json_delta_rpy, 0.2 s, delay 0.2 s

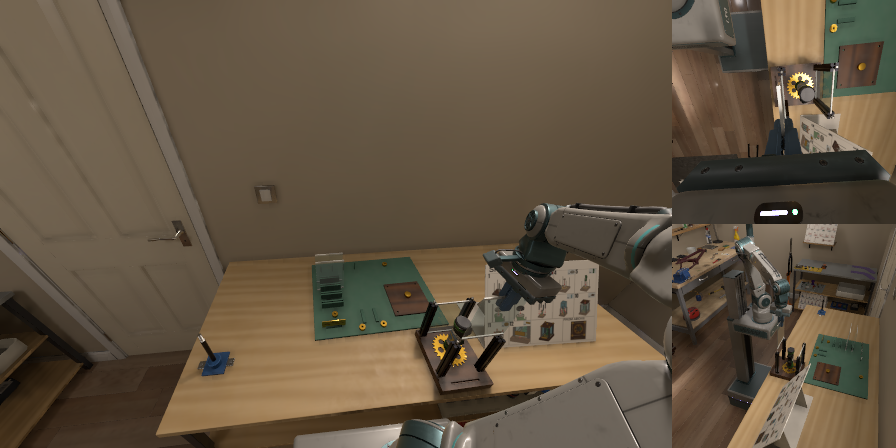R 312 -282 362, 0 1 -100, 100 3 0, 2. Base. Camera 12 142 811, 83 -7 -55, -9 -100 0

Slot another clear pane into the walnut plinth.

{"arm": {"position": {"x": 0.2, "y": 1.8, "z": -7.5}, "grip": 0.00}}
